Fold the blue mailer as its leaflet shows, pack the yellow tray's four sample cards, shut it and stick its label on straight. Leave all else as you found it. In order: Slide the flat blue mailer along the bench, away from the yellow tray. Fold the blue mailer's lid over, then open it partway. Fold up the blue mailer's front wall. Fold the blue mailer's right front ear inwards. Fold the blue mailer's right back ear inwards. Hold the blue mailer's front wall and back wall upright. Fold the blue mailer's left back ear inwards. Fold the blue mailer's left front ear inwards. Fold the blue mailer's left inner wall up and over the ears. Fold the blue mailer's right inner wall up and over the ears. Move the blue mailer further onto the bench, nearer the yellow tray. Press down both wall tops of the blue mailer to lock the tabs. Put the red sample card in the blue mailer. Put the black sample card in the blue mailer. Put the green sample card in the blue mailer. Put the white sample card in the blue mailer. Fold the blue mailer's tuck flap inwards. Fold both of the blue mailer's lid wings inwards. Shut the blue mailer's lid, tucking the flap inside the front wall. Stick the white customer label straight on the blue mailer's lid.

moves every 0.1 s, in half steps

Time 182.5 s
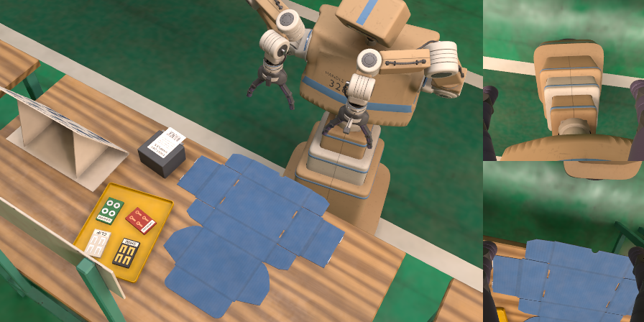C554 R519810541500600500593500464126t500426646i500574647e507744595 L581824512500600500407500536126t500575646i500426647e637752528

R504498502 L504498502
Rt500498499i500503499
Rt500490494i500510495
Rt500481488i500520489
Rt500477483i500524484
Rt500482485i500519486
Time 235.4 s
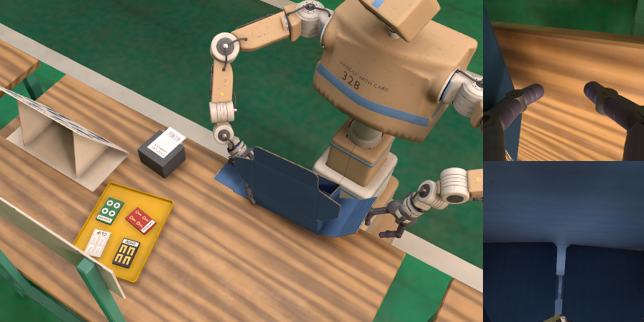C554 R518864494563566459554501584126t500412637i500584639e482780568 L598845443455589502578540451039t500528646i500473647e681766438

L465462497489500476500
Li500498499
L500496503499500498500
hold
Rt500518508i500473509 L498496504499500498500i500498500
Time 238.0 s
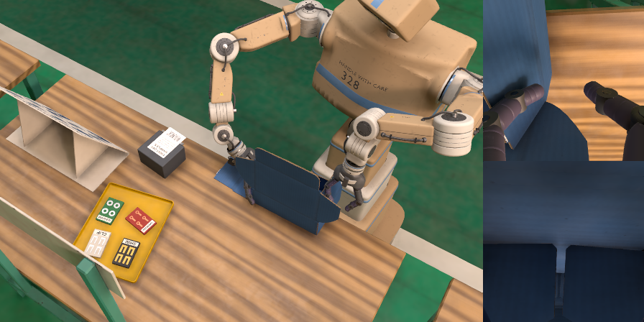C554 R518864494564566460553500585126t500410635i500585639e482780568 L570830456489598482585500447039t500528646i500473646e625741452

Rt500504503 Li500498501
Rt500510506i500485507 L496502508501498504500
Rt500520509i500470510 L483508518503498513500
Rt500525510i500461510 L479516521503500520500i500497500
Rt500525510i500461510 L480522520506500524500
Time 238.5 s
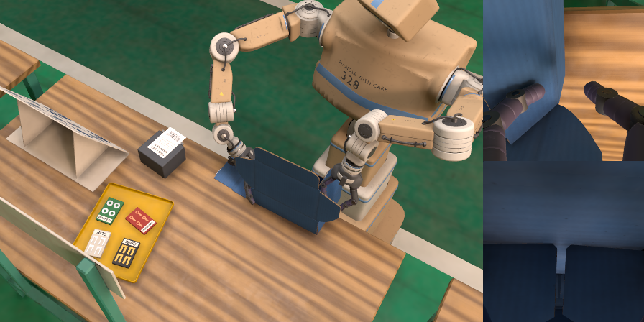C554 R518864494564566460553500585126t500412637i500584639e482780568 L566833459479596484585510448038t500528646i500474647e625743451

Rt500526510i500459510 L488526514510500525500
L496530508511500527500
L503538500516500531500i500493501
L509544495520500533500i500493501
L506544495513500523500
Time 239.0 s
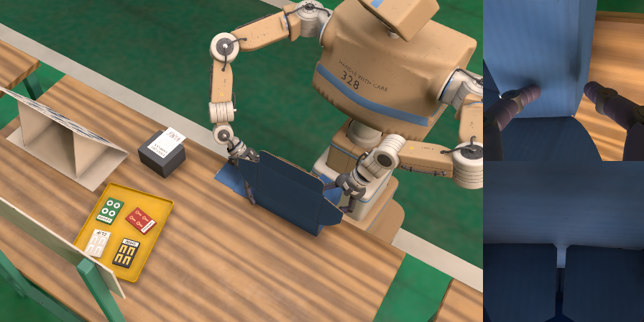C554 R518864494564566460553501585126t500412637i500584639e482780568 L564843460454589496578539452044t500528646i500468647e639756440

L491538502500500500500
L479536509486500475500i500501501e411494536
L479540509473500455500i500502501e362484571
L486542505468500452500i500503501e360496587
L492542503474500460500i500505500e388512584
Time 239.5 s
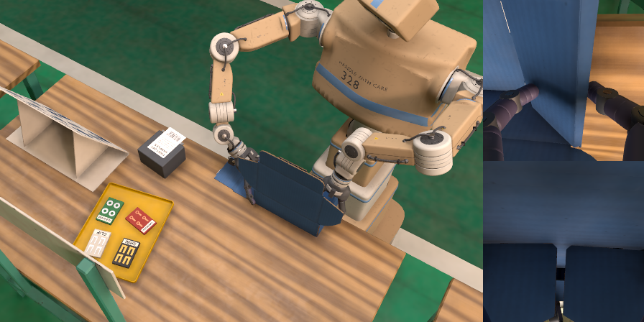C554 R518864494564566459553501585126t500412637i500584639e482780568 L560853461479596481585508447044t500529646i500468647e618758451

L503542498484500472500t500493499i500509498
L514542492491500479500
L515530491497500487500t500493499i500508498
L512514496t500495499i500507499
Lt500506501i500497501
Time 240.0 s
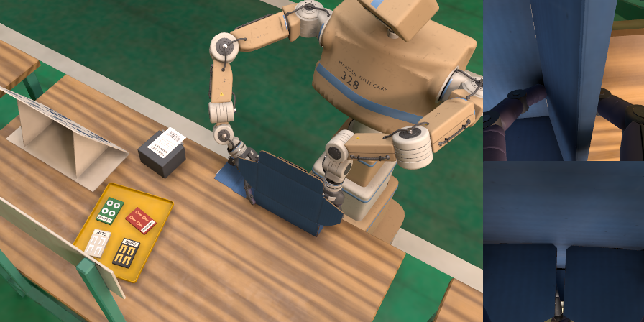C554 R518864494563566460553501585126t500412637i500584639e482780568 L562862459493597476584493447028t500521645i500476645e608763459

Li500495502
Li500495502
Li500497501
hold
hold
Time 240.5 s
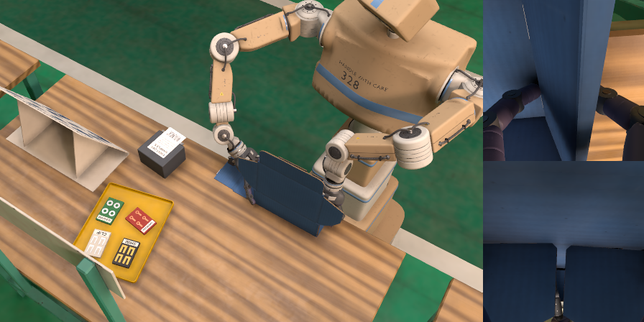C554 R518864494564566460553501585126t500412637i500584639e482780568 L562861459493597476584493447042t500528646i500469647e608763459

Li500501500
Rt500515507i500476508 L503500500499500498500i500502500
Rt500502501i500496502 L503506500498500497500
Rt500498499i500502499 L503508500496500495500i500503499
Rt500497497i500504497 L504510499
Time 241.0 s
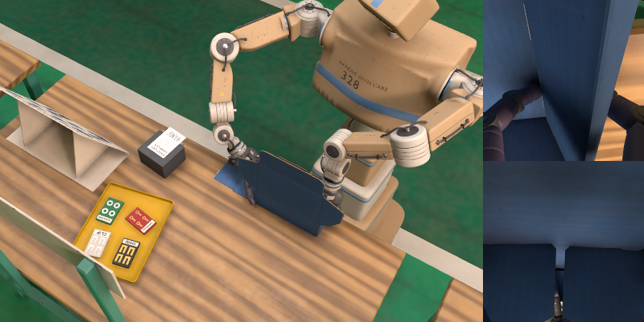C554 R518864494564566460553500585126t500409635i500586639e482780568 L562862460494597475584491447040t500528646i500471646e607764461

R500494503t500493494i500510495 L506512498499500496500i500502500
R494488505t500488489i500517489 Li500502501
R483478511t500490492i500514492
R472464519t500496496i500507495 Li500501503
R461444525
